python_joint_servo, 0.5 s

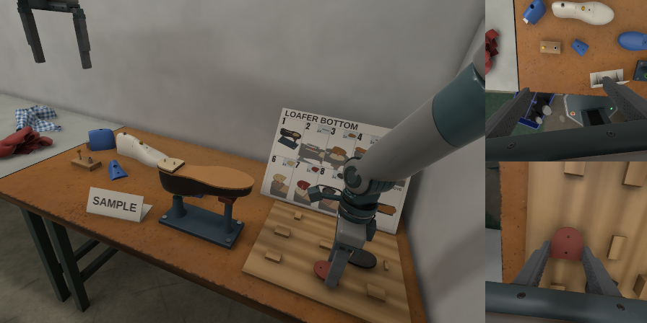R joints 45 76 -105 91 68 -32 -48, 327 -593 33, 1 0 -100, 98 -22 1, 56. L joints 85 40 -91 114 85 -87 73, 547 179 376, 0 0 -100, 0 -100 0, 128. Torso joints 931. Base. Camera -114 -413 521, 87 10 -48, 16 -98 9
right.servo_j([0.778, 1.324, -1.834, 1.596, 1.186, -0.558, -0.834])
right.gripper.move(0.056)
left.servo_j([1.480, 0.707, -1.591, 1.982, 1.475, -1.525, 1.280])
left.gripper.move(0.128)
torso.move(0.931)
base.move(0.000, 0.000, 0.000)

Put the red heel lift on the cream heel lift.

right.servo_j([0.851, 1.411, -1.775, 1.830, 1.094, -0.738, -0.703])
right.gripper.move(0.050)
left.servo_j([1.480, 0.708, -1.591, 1.982, 1.475, -1.524, 1.279])
